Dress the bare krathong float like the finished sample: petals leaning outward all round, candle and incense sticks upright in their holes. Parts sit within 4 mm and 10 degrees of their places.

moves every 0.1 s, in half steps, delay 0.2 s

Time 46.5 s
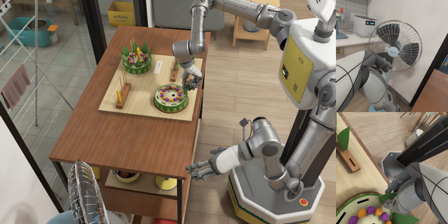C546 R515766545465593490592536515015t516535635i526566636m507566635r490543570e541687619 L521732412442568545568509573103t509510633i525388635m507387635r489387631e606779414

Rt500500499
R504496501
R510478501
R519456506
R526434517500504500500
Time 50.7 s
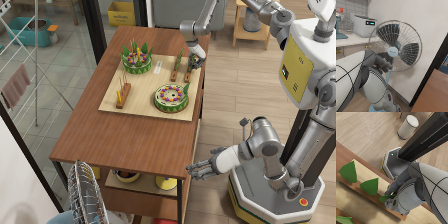C546 R524771593462592506591539483004t517539635i526559635m507559636r490543571e571683651 L521732412442568545568509573103t509510633i525388635m506387635r489387631e606779414

Rr500500499
R501494498
R501476498
R499454496499502502500
R495444477499510502500
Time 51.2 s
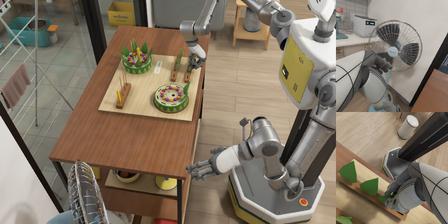C546 R523770592462592506591539483003t517539635i526558636m507559635r490543569e571682651 L521732412442568545568509573103t509510633i525388635m507387635r489387631e606779414

R488444452500522500500e472480474
R480456431501530498500e452486460
R473468418501536498500e444494453
R472476416500538500500e442500450
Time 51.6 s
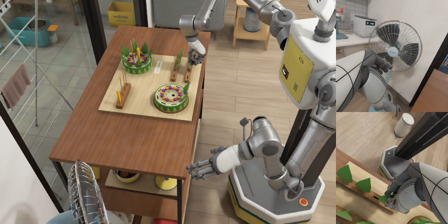C546 R521759586462592510588539473003t517539635i526558636m507559635r490543569e567678648 L521731412442568545567509573103t509510633i525388635m507387635r489387631e606779414

R474480416498538499500e444502446
R476480417498538499500e448498446
R475482419498538499500
R473482418500536500500
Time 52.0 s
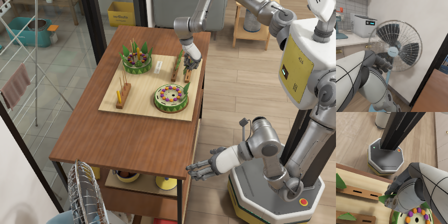C546 R515755569467592520578538450003t517539635i526558636m507559635r490543569e556678637 L521732412442568545567509573103t509510633i525388635m507387635r489387631e606779414

R474486416498536499500
R474486416497538501500
R473488418497538501500e461496437
R473490420497538501500
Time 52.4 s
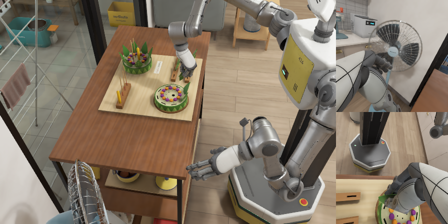C546 R510752552475593528562538431003t517539635i526558636m507559635r490543569e546678625 L521732412442568545567509573103t509510633i525388635m507387635r489387631e606779414

R473494420499536502500
R473498420500536500500
R475504421497536501500
R475518427497534501500e474508435
